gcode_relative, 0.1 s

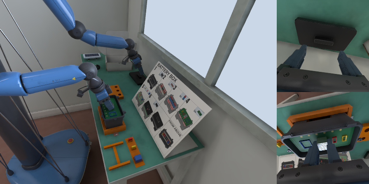R 440 -55 106, 36 12 -93, -31 95 0, 25. L 621 376 85, 39 15 -91, -36 93 0, 86. Base. Camera 505 -624 621, 10 80 -60, 99 -6 8

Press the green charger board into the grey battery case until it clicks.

T1 G91 G1 X0.8 Y-0.4 Z0.2 A0.0 B0.0 C0.0 S16.7
M100 (base) 0.5 0.1 0.0
